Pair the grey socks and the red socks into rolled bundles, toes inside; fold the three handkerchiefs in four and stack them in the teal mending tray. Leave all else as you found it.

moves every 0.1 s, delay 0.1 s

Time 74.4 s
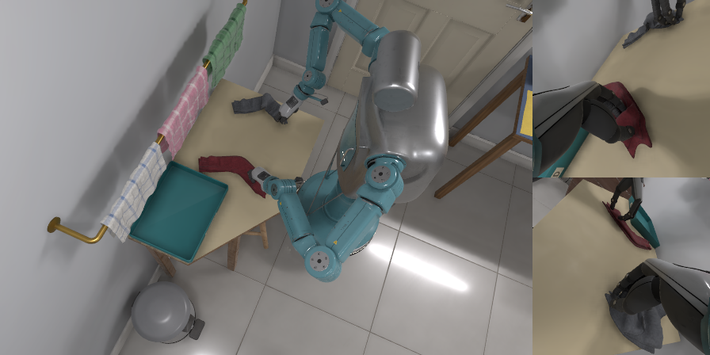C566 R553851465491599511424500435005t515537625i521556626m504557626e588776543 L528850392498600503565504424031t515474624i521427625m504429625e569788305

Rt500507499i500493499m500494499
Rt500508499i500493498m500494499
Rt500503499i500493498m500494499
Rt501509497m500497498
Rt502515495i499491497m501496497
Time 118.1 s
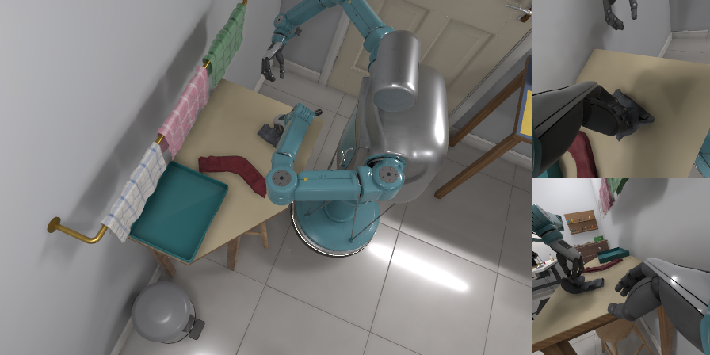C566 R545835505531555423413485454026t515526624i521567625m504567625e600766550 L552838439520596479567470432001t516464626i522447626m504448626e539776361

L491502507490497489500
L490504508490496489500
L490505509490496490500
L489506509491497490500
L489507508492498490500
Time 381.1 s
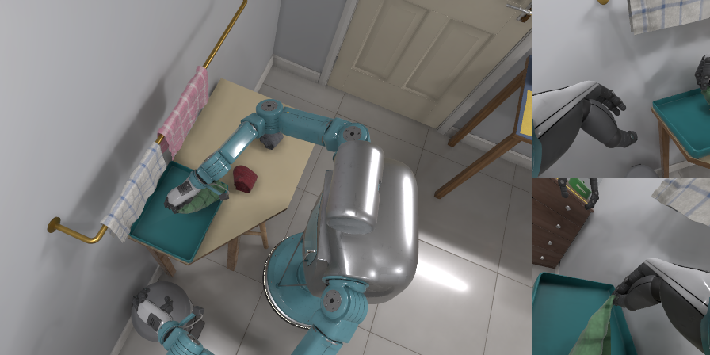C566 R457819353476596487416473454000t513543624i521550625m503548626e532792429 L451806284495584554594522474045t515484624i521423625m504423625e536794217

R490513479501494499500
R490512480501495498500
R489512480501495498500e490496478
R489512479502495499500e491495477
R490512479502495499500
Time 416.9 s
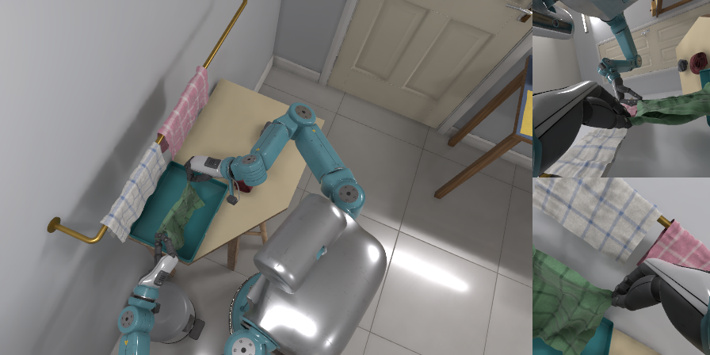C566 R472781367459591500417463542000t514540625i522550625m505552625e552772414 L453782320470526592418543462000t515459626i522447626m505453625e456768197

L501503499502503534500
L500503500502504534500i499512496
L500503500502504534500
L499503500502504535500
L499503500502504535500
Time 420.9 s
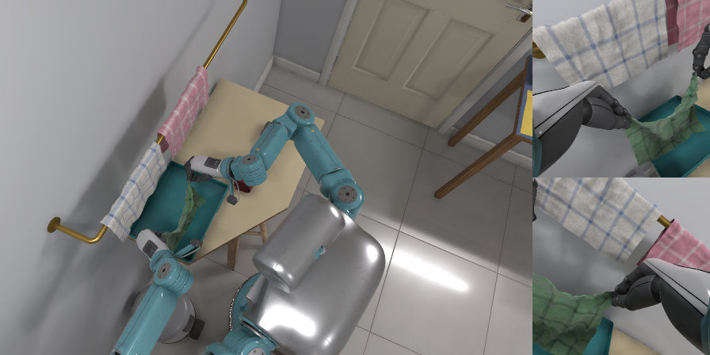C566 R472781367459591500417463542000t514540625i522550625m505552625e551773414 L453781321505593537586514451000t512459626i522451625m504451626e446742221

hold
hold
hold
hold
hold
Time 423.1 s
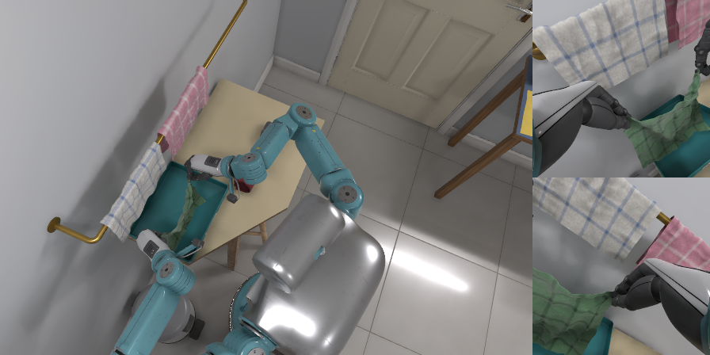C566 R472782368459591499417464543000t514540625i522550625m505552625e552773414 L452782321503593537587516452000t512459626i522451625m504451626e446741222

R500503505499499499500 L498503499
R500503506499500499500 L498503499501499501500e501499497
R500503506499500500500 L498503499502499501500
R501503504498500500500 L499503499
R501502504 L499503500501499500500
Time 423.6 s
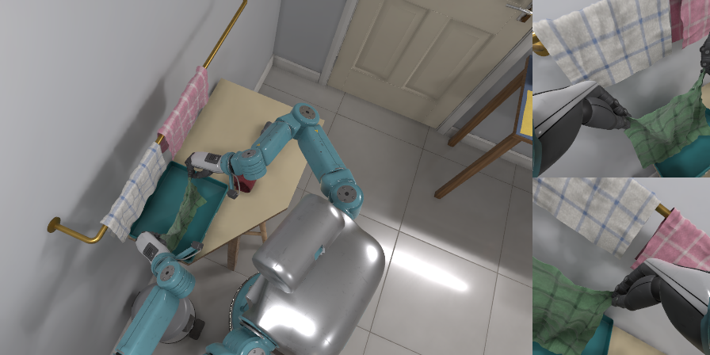C566 R473784371460592497416465542000t514540625i522550625m505552625e555775415 L451784320502591540587518455000t512459626i522451625m504451626e446742221

R500502504 L499503500501499500500
R500502504 L499503499501499501500
R500502503499500499500 L499502499501499501500
hold
hold
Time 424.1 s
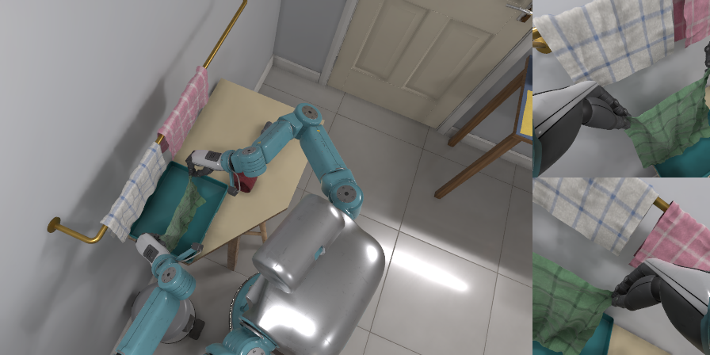C566 R473785372461592495416467543000t514540625i522550625m505552625e558776416 L451785320501591542588519456000t512459626i522451625m504451626e446743220

hold
hold
hold
hold
hold
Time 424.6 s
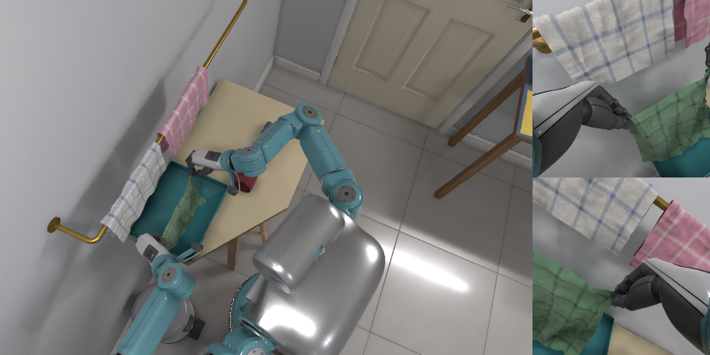C566 R473785372461592495416467543000t514540625i522550625m505552625e558776416 L451785320501591542588519456000t512459626i522451625m504451626e446744220

hold
hold
hold
hold
hold
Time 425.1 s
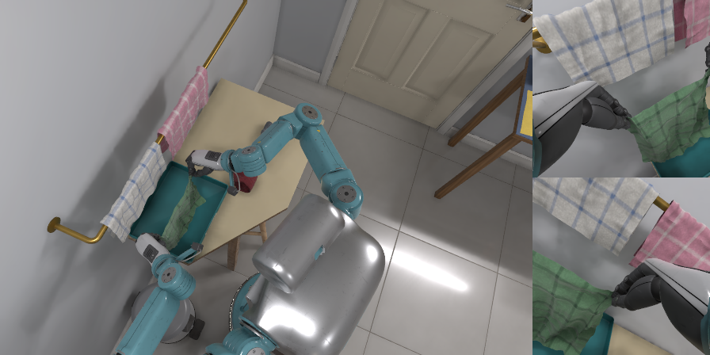C566 R473785372461592495416467543000t514540625i522550625m505552625e558776416 L451785320501591542588519456000t512459626i522451625m504451626e446744220

hold
hold
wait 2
R500504499500500501500 L499504498504503498500
R500507497 L498507496507507496500
R500508496501500501500 L498509494508508494500
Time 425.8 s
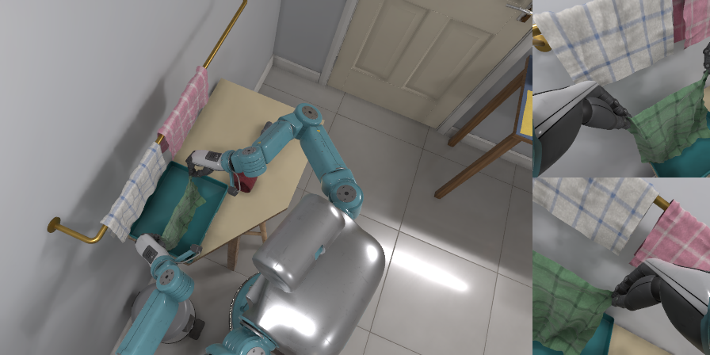C566 R473786372461592495416466543000t514540625i522550625m505552625e558776416 L451786320504589545587519454000t512459626i522451625m504451626e446745219

R500508496 L498508495508508494500
R500509497500500501500 L498509496508508495500
R499508497500500501500 L497509496508508495500
R499508497501500501500 L497509496507508495500
R498508497501501502500 L497508497506506495500
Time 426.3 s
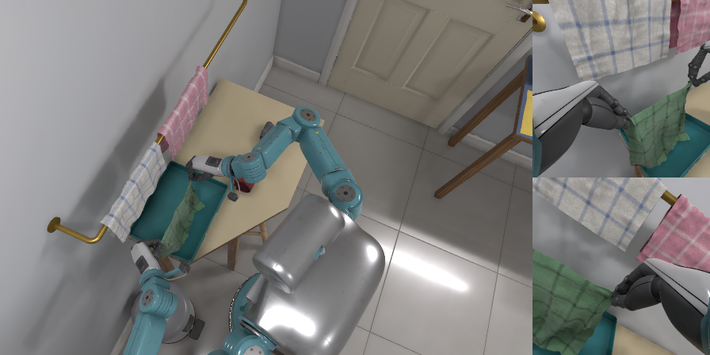C566 R473790370459591496417464543000t514540625i522550625m505552625e558779416 L450790318520581555581518444000t512459626i522452625m504451627e450756206

R497508499 L495508498506503497500
R495508500501500502500 L494508499505500500500
R494509501501500503500 L494508500504498501500
R493509501501501503500e500504499 L494508501504497502500
R493509502501501503500 L493508502504497502500
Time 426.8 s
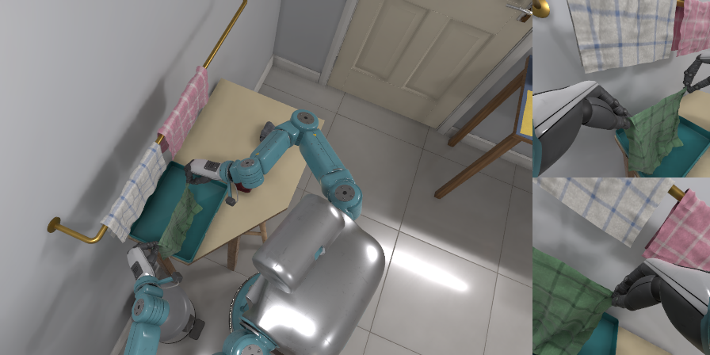C566 R470794370455589498419460543000t514540625i522550625m505552625e557783415 L447794318523575561580521444000t512459626i522452625m504451627e453761201

R492508502501501503500 L492509502504497503500
R491509503501501503500 L491509502504496503500
R490510504501501503500 L491510503504496503500
R490511504501500503500 L491510503503497502500
R490512504501500503500 L490510504503497502500
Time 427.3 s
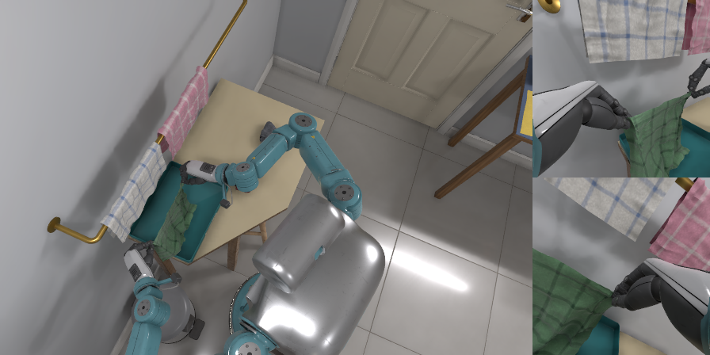C566 R465799372451587501422455544000t514540625i522550625m505552625e557786414 L443799319516572568582529451000t512459626i522452625m504451627e452764202

R490511504502501504500 L490510504502497502500
R490511503502501504500 L490511504501498502500e496509506
R489512504501501503500 L489511504500498502500e497516504
R489512504501501503500 L489511504500498502500e498520505
R489512504501501503500 L489511504499498502500e499521504
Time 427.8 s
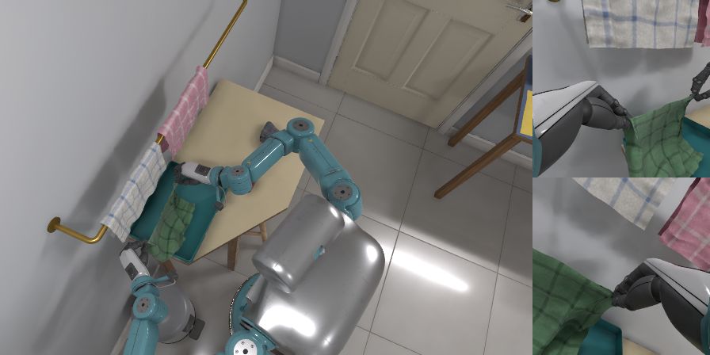C566 R460805374446584504425450543000t514540625i522550625m505552625e557791412 L437804322510571570583532455000t512459626i522452625m504451627e450769204

R490512504501500503500 L490510504499499503500e500521504
R490512504501500503500 L490511504e501522504
R490512504501501503500 L489512504500499502500e501521504
R489512504501501503500 L489512504500498502500e501520505
R489512504 L489511504500498502500e502521506
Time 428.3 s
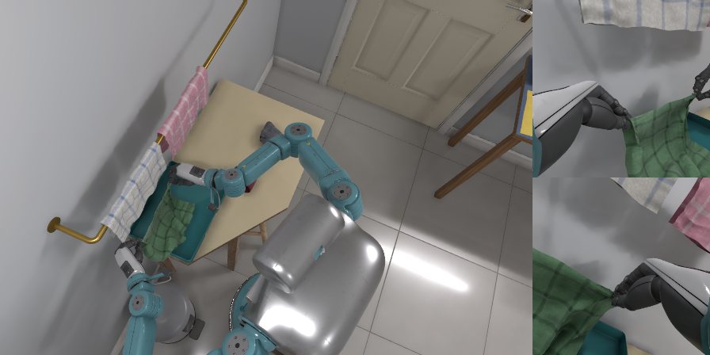C566 R454812376442581506428445543000t514540625i522550625m505552625e556795410 L431810324506572570583535456000t512459626i522452625m504451626e451780207

R490511504 L491511504500499502500e503521506
R491511504 L491511504499499502500e503521506
R491511504 L491510504499499502500e504520506
R492511503 L492509504500498502500e505520506
R493510503 L494509503500498502500e506520506
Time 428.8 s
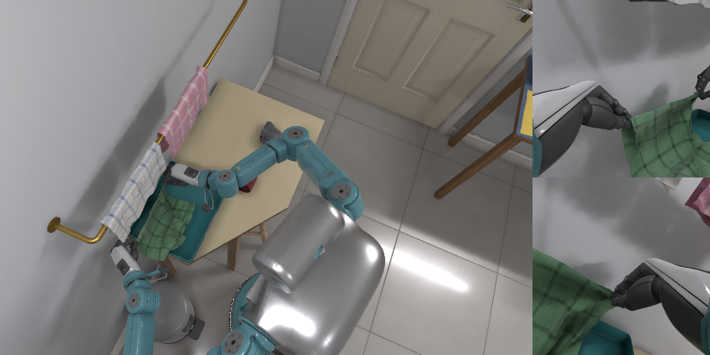C566 R449818379441581506429444543000t514540625i522550625m505552625e555798408 L426816326502573569582538458000t512459626i522452625m504451626e452791209

R493509503 L494510503499499502500e506521506
R493509503 L493509503499499502500e507521506
R493510502 L494509503500499502500e507520506
R494509503 L494509502500499502500e508519506
R494509503 L494509502499499502500e509519507
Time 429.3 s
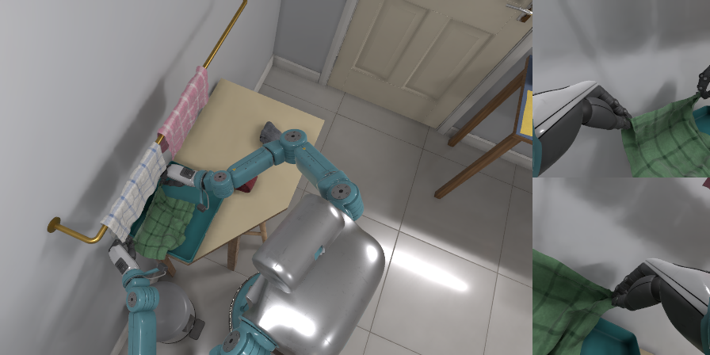C566 R445823380441580506429444543000t514540625i522550625m505552625e553800406 L423821328498573568582540459000t512459626i522452625m504451626e455801212

R494509503 L494509503499498502500e509519508
R494509502 L494509503500498502500e509518508
R496506501 L496506502500499502500e506512505
Le502504502
hold
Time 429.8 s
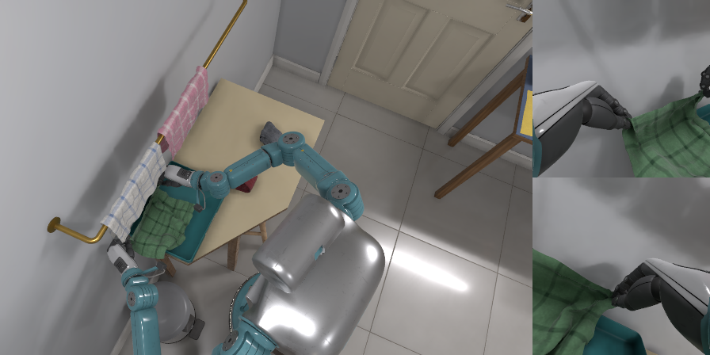C566 R443827381441580506429444543000t514540625i522550625m505552625e552802405 L420825329494573568581543461000t512459626i522452625m504451626e460810216

hold
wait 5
R505501498 L505500498500500499500
R510502496500500499500 L510500496499501499500e506504496
R512503495501500498500 L512500495
R512503494 L513500496
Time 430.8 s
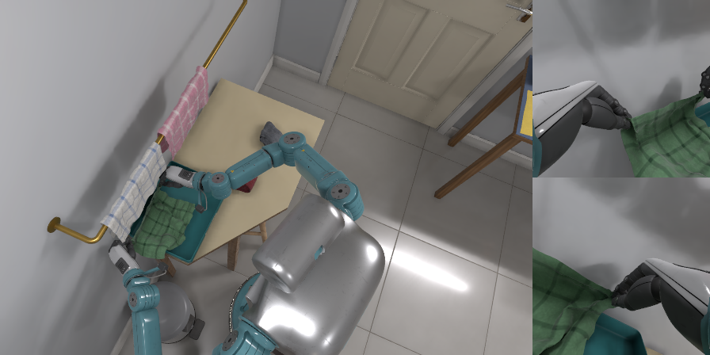C566 R445827381441581507429445543000t514540625i522550625m505552625e554802405 L422824328495574567582542460000t512459626i522452625m504451626e461810215

R512503494500499498500 L512501496500500499500e507505496
R512503495500499498500 L512500496e508506497
R512502495 L512500496499501499500e508506497
R512503495501500498500 L512500496e508506497
R512504495 L512501497e509506497
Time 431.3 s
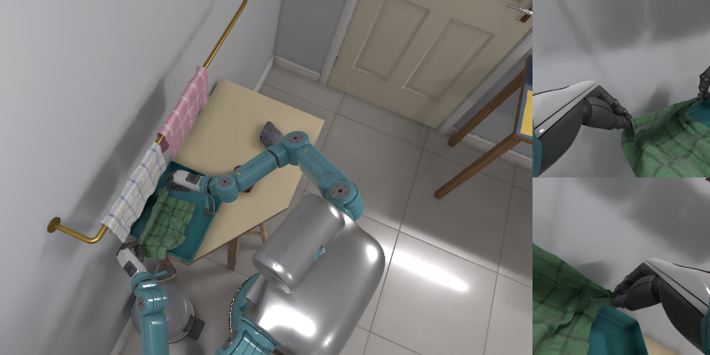C566 R451828377444582507427446542000t514540625i522550625m505552625e557803406 L428824325496574567582541459000t512459626i522452625m504451626e464813213

R512504495500500498500 L511502497e510507498
R511505495500500498500 L511503497500501499500e511509498
R510506496500499497500 L510504496e512511499
R510507496500499497500 L510505496e514511500
R510508496 L510506497499500500500e515511500
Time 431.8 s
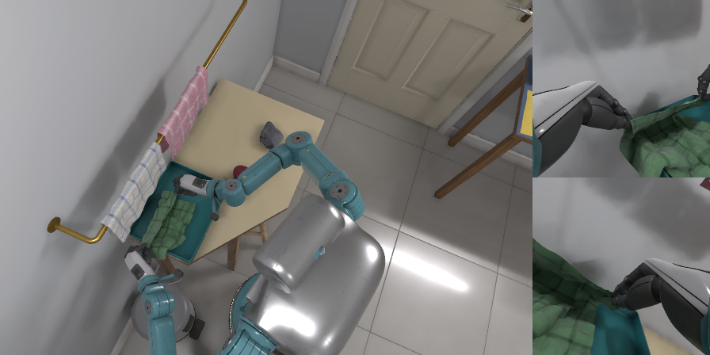C566 R457831375447584507424449541000t514540625i522550625m505552625e560804407 L434826323498575566582540458000t512459626i522452625m504451626e470817211

R510508496500500498500 L510506497e516512501
R509509496500500497500 L510506497e517512501
R509508496500500497500 L509506497e517511501
R509508496500499497500 L509506497e516510501
R509508496500499497500 L509507497499501499500e516510501
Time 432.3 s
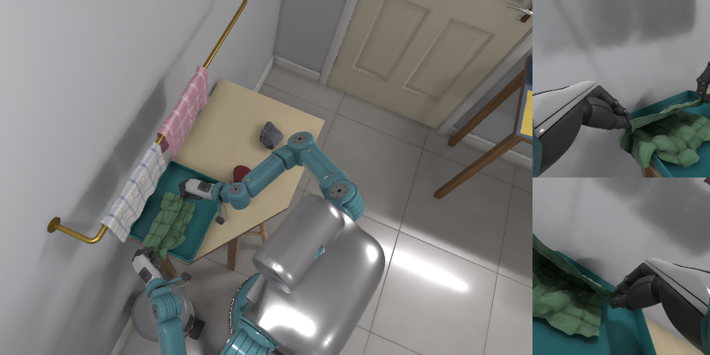C566 R462835373451587507422453541000t514540625i522550625m505552625e562805407 L439829322498575566582539458000t512459626i522452625m504451626e478823211

R508509496 L508506497e516509501
R507508497500500498500 L507506497e514507501
R506508497500500497500 L506507498e513506500
R505507498 L505507499e511505500
R504507498500500498500 L505507499e510505501
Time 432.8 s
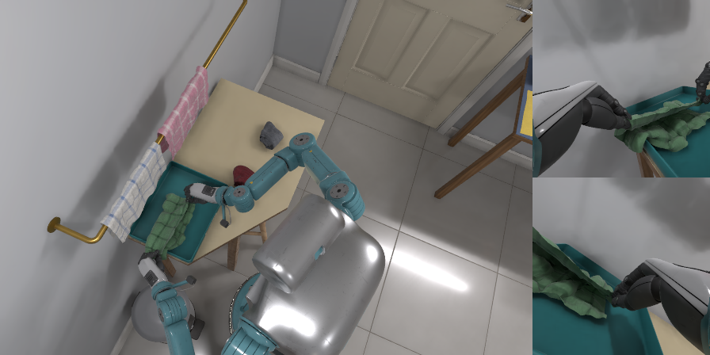C566 R466840371455589506420456540000t514541625i522550625m505552625e564806407 L443832320499576565581538457000t512459626i522452625m504451626e486827212

R504507498500500498500 L505507498e510504500
R504508497500499498500 L504507498500500499500e510504500
R505508498501499498500 L504507499e509503501
R505508498501500497500 L504508499e509503501
R504507498 L504507499499501500500e509503500
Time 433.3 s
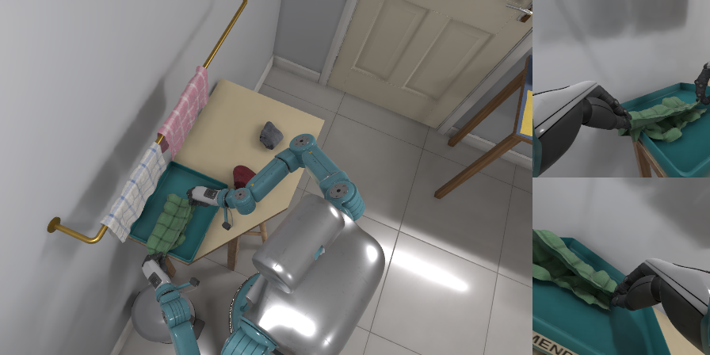C566 R469844369458590506418459539000t514541625i522550625m505552625e564807406 L446836319500576565582538457000t512459626i522452625m504451626e491830212

R504507498500500498500 L504507498
hold
hold
R500500500
hold
hold
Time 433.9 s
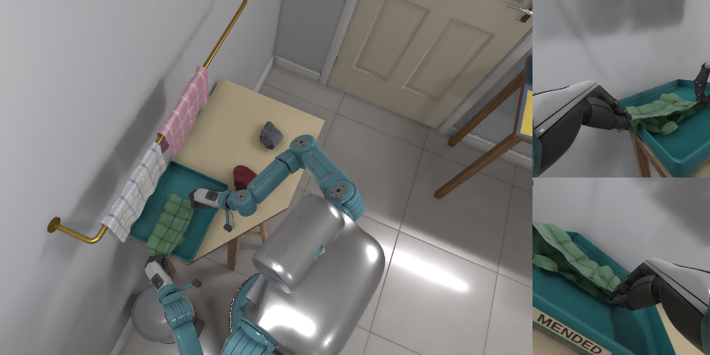C566 R471846369460592506417461539000t514541625i522550625m505552625e565808406 L447838319500576564582537456000t512459626i522452625m504451626e494830212

Rt502512496i499494498m500497499 Lt504486496i498505498m500504497
Rt502502498i499502500m500504500 Lt503497498i499494501m500496498e505503503
Rt502492499i500513501m500511500 Lt503509499i500486501m500488500
Rt502488500i500515500m500512500 Lt504511499i500487500m500485500
Rt502487500i500516499m500510500 Lt503515499i500484499m500486500
Rt500493500i500508499 Lt501509499i500490499m500493499
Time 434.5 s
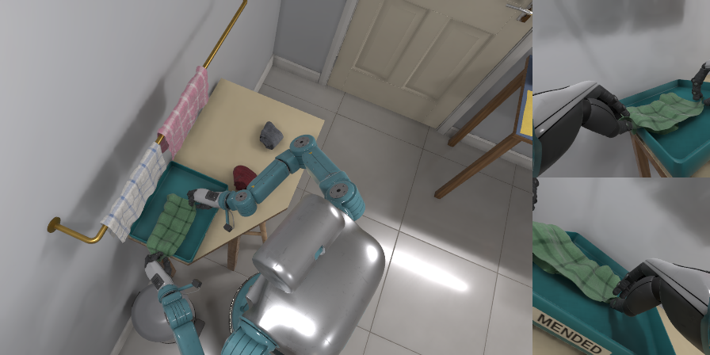C566 R471846369460592506417461540014t515533624i521561626m504562625e565808406 L447838319500576564582537456012t515466625i521441626m504438626e495831212

Ri500502500 Lt500505500i500495500
hold
hold
Le505503503
R501499500 L500499499
hold
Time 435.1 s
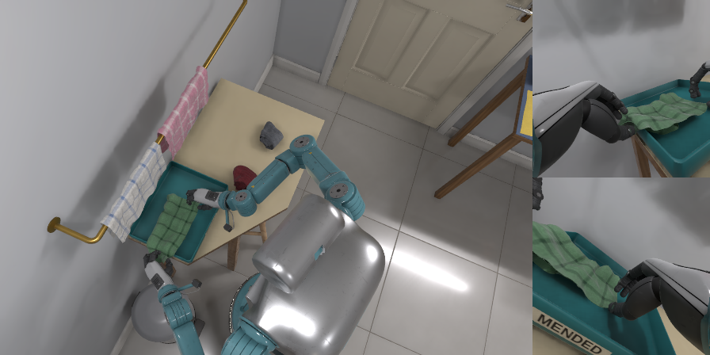C566 R470846369460592506417461539022t515528624i521565626m504565625e565808406 L447838319500576564581537455025t516473625i521434625m504434625e496831213

R501499500 L500499499
R501498499 L501499499
R501497499499500499500 L501497497
R502495500 L501496496
R503493500500500498500 L501495495
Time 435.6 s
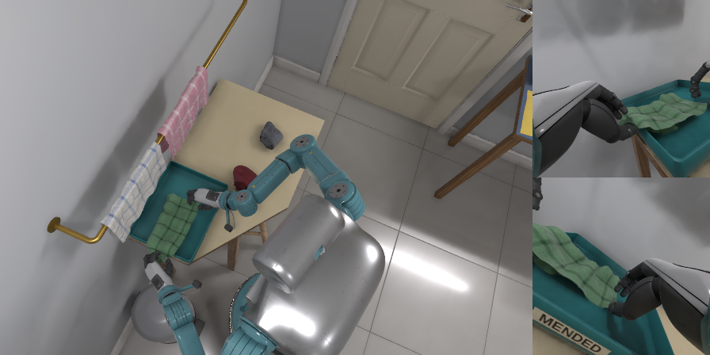C566 R471845368461592506417462540022t515528624i521565626m504565625e565807406 L447838318500576564582537456025t516473625i521434625m504434625e497831212

R504493499500500498500 L501494494
R503492499499499497500e497492505 L501494493
R503491500499498497500e497490506 L501493493
R502490500499498497500e498490506 L500492491500501499500
R501488500499497496500 L498490489
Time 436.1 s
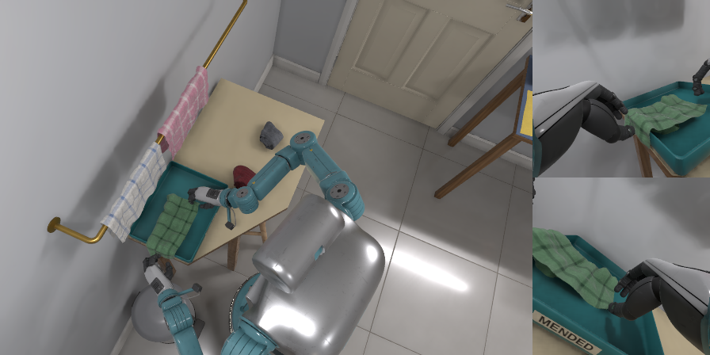C566 R473841368464593504415466539022t515528624i521565626m504565625e564804408 L448835314500576564582537456025t516473625i521434625m504434625e496830209

R500487500500495496500 L497489488501501499500
R500486500500494495500 L496489487501502498500
R500486500499494495500 L496488487
R499485499499493495500 L496488487500502499500
R499486499500493495500 L496489487500502498500
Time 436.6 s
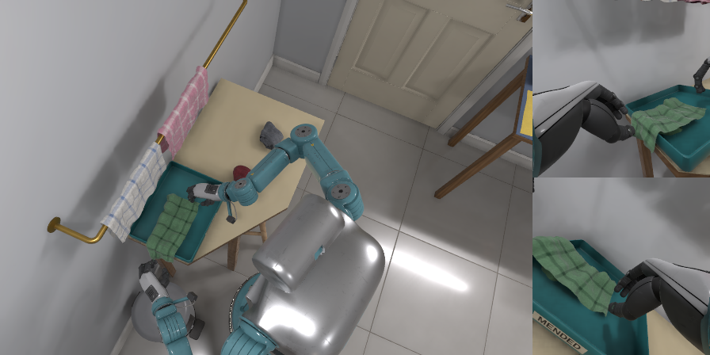C566 R473835368472596500409473532022t515528624i521565626m504565625e563798411 L446829308504576565581536454025t516473625i521434625m504434625e492823201

R499486499501493495500 L496489486
R499486497500492495500 L495490486500502499500
R498486495500490495500 L495491486500502499500
R497487493501489494500 L494492487500502499500e497482486
R496488492501488494500 L495493487500502498500
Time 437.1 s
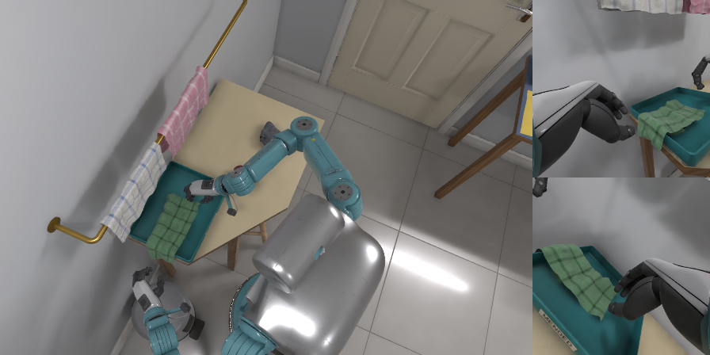C566 R473827366481598497403481518022t515528624i521565626m504565625e560790414 L444823301508576565580534451025t516473625i521434625m504434625e488812192

R496488491501488494500 L494493486e496476485
R497488491502488494500 L494493487500502499500e495473484
R497488490502488495500 L494493487500502499500e496475486
R496488490502488495500e486483498 L494493487500502499500
R496488491503488494500 L494493487501502499500
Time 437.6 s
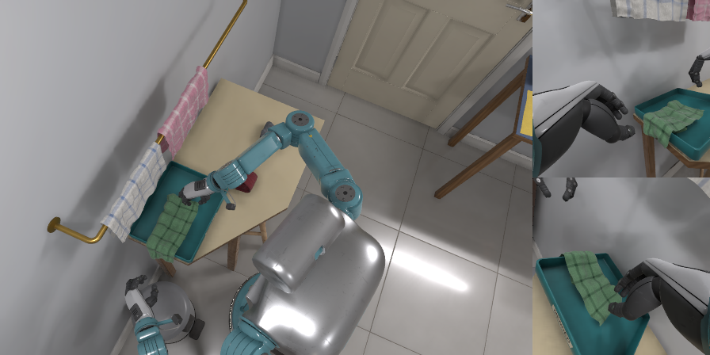C566 R472821362492600497400492496022t515528624i521565626m504565625e554782414 L441820294512576564579532448025t516473625i521434625m504434625e486800185

R496488491503488494500 L495493487501502499500
R498491492502491496500 L496494490500501499500
R499495496
hold
R500500500500500500500
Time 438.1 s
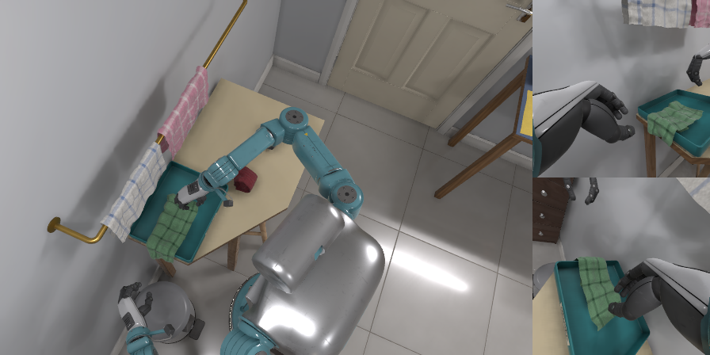C566 R470816358500600500402500479022t515528624i521565626m504565625e548776412 L439816289515575564579531446025t516473625i521434625m504434625e486793182

hold
R499501499t500498500i500503500m500502500 L500501499501500498500t500502500i500497500m500497500
R495504495500504500500t500492500i500508500m500508500 L498502499505498488500
R490508490500508500500t500487500i500513500m500513500 L497503499509495477500
R487510488500509500500t500486500i500514500m500514500 L496504498511493470500
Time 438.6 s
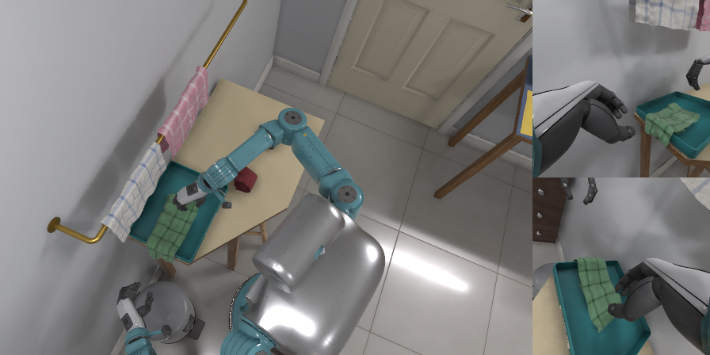C566 R469817356500600500402500482031t515524624i521570626m504570625e547777411 L439817289522570568583524449028t515475625i521431625m504431625e486793182

R486510488500509500500 L496504498511493469500
R487509488500510500500 L497504499511493469500
R487509487500510500500 L498504499511493468500
R488510487500510500500 L498505499511493468500
R487510488500509501500 L498505499510493468500
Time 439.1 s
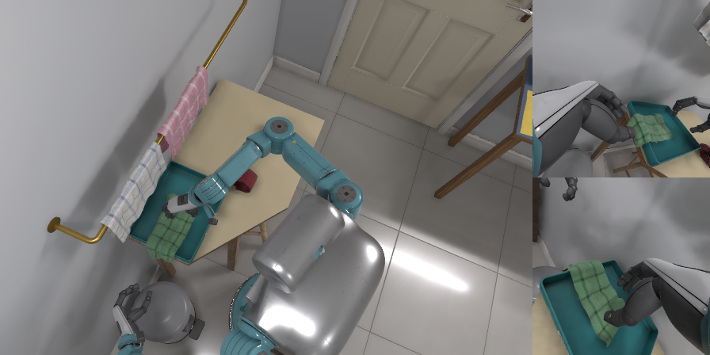C566 R462822350501600500400501500055t515512624i521582626m504582625e537780405 L438817289544536583590480461029t515475625i521431625m504431625e485795183

R487509488501509501500 L499505499510492468500
R487509488501510500500 L500505499510492468500e502503501
R488510487500510500500 L500505500509493469500e501503501
R487510487500509500500 L500505500509493469500e502504501
R487510488500509500500 L501504500509493468500
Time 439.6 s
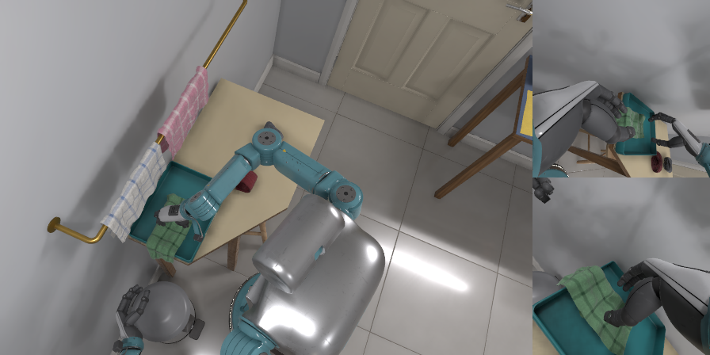C566 R455828344501600500402501518055t515512624i521582626m504582625e529783396 L437819289541495591570438465029t515475625i521431625m504431625e486798184

R487509488500509501500 L502504500509492468500
R488510488500509501500 L502504500509492468500
R489512489500509500500 L502504501509492468500
R491516492500507500500e492504484 L503504501509493468500
R493519494500505500500 L503503501509493468500
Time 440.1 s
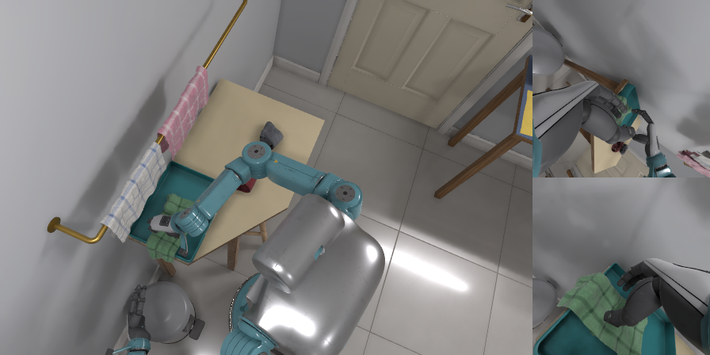C566 R449833338501600500406501533055t515512624i521582626m504582625e522787386 L437819289515463592530413461029t515475625i521431625m504431625e488801184

R495521497500504500500 L504502501509492468500
R497522497500503500500 L504502501509492468500
R498517499500502501500 L503501501509492468500
R499512499 L503501501509492468500
R499509500 L504500502510492468500
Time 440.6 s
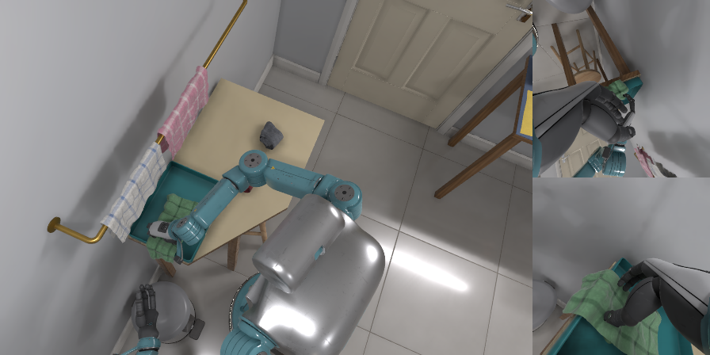C566 R446843336500600500408500539055t515512624i521582626m504582625e520791380 L437820289476452584484416448029t515475625i521431625m504431625e492801184

R500509500 L503500502510492468500
R500509500 L503499502510492468500
R500509500 L503499502511492468500
R500508500 L503499502511491469500
R501507500 L502498502511491469500
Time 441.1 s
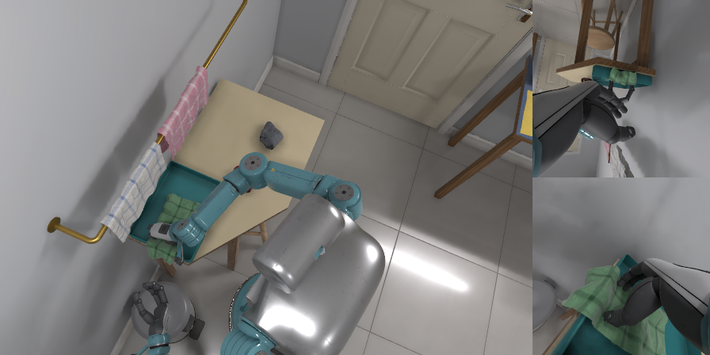C566 R446848336500600500408500539055t515512624i521582626m504582625e521793380 L438820290438464570451447430029t515475625i521431625m504431625e496802183

R501505501 L502497502511492470500
R501502503 L501497502512493470500
R501500503 L501497502512493470500
R501500503 L500497502511492470500
R501499503 L500497502511492471500
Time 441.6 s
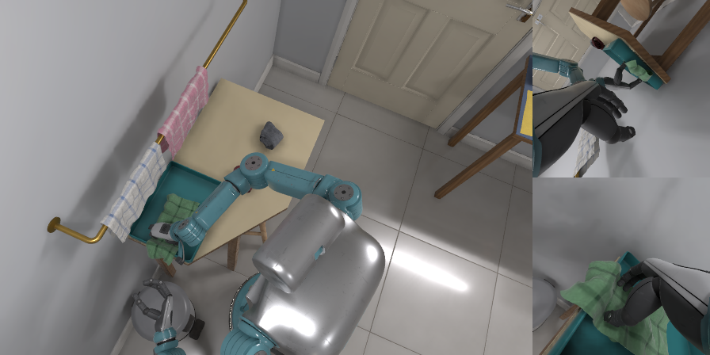C566 R447849337500600500408500539055t515512624i521582626m504582625e522795380 L438820290417494555445493417029t515475625i521431625m504431625e499803183

R501498503 L500497501512493472500
R501493502500499500500 L499497501512493473500
R501488501500498500500 L499497501512493473500
R500484500500498499500e498489505 L499497501511495475500
R500483500501497499500e497487504 L498497500509497478500
